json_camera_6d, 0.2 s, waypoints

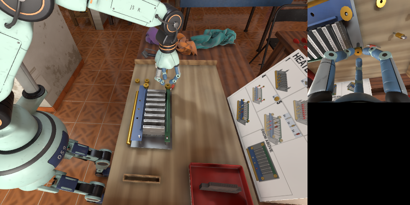R 55 -98 664, 4 64 77, 74 -54 40, 24, tips 0 -20 146, 17 10 146, -17 11 146. Base. Camera 566, -3 -63 -77
{"arm": {"position": [0.055, -0.098, 0.664], "rotation": [-0.672, -0.553, 0.493, 0.739, -0.538, 0.404], "gripper": 0.024, "thumb": [0.000, -0.020, 0.146], "index": [0.017, 0.010, 0.146], "middle": [-0.017, 0.011, 0.146]}, "base": [0.000, 0.000, 0.000]}

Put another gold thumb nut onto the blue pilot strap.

{"arm": {"position": [0.021, -0.123, 0.669], "rotation": [-0.806, -0.435, 0.401, 0.590, -0.639, 0.493], "gripper": 0.030, "thumb": [0.000, -0.023, 0.146], "index": [0.020, 0.012, 0.146], "middle": [-0.019, 0.012, 0.146]}, "base": [0.000, 0.000, 0.000]}
